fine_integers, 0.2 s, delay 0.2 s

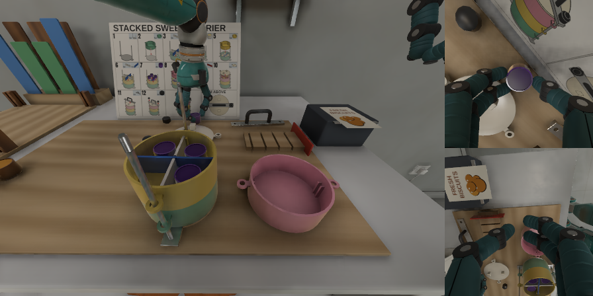R 404 -249 223, 1 0 -100, -100 2 -1, 10, tips 0 -14 146, 12 14 147, -12 13 147. L 622 82 39, 7 7 -99, 71 -70 0, 29, tips 0 26 146, 12 -23 147, -12 -18 147. Base. Head 0 37. Camera 195 0 232, 80 0 -60, 0 -100 0
40353,-24889,22338,-21918,22454,-97,1029,0,-1400,14571,1152,1364,14674,-1152,1314,14694,62167,8218,3933,-28580,-11994,-1466,2876,0,2554,14581,1151,-2286,14686,-1151,-1776,14665,0,0,0,-9,6492

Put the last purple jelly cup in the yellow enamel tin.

40356,-24889,22345,-21918,22452,-99,1013,0,-1412,14570,1152,1288,14678,-1152,1250,14694,62227,8221,4484,-28581,-11995,-1468,1109,0,1493,14252,1151,-1586,14486,-1151,-1183,14398,-13,0,1,-9,6488
